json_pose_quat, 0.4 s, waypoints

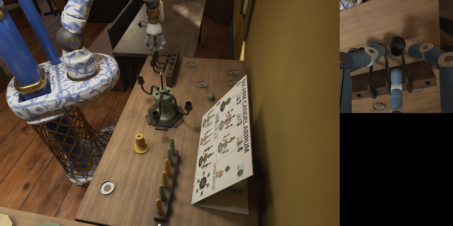R 475 115 884, -3 2 -100, 99 17 -3, 39, tips 0 -27 147, 24 14 147, -24 14 147. Base. Camera 111 -998 1551, 24 64 -72, 91 -40 -5
{"arm": {"position": [0.475, 0.115, 0.884], "rotation": [0.019, -0.646, -0.763, 0.001], "gripper": 0.039, "thumb": [0.000, -0.027, 0.147], "index": [0.024, 0.014, 0.147], "middle": [-0.024, 0.014, 0.147]}, "base": [0.000, 0.000, 0.000]}

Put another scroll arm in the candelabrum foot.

{"arm": {"position": [0.475, 0.116, 0.843], "rotation": [0.019, -0.643, -0.766, 0.001], "middle": [-0.023, 0.014, 0.147]}}
